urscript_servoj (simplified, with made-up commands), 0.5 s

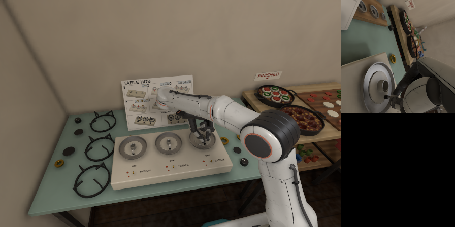R joints -27 26 86 -84 133 44, 507 92 122, -50 -20 -84, 28 -96 6, 0, tips 22 54 176, 23 79 178, 9 65 89, -14 61 80, -31 59 72. Torso joints 373. Base. Camera 24 366 762, 73 -15 -67, -20 -98 0
servoj([-0.4716, 0.4502, 1.5064, -1.4631, 2.3272, 0.7632])
rq_move(255)
set_thumb([0.022, 0.054, 0.176])
set_index([0.023, 0.079, 0.178])
set_middle([0.009, 0.065, 0.089])
set_ring([-0.014, 0.061, 0.080])
set_little([-0.031, 0.059, 0.072])
set_torso([0.373])
set_base([0.000, 0.000, 0.0000])

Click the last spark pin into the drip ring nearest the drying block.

servoj([-0.4725, 0.4537, 1.5135, -1.4504, 2.3113, 0.7808])
set_thumb([0.025, 0.079, 0.166])
set_index([0.027, 0.054, 0.167])
set_middle([0.009, 0.064, 0.090])
set_ring([-0.014, 0.061, 0.081])
set_little([-0.030, 0.059, 0.072])
set_base([0.000, 0.000, -0.0001])
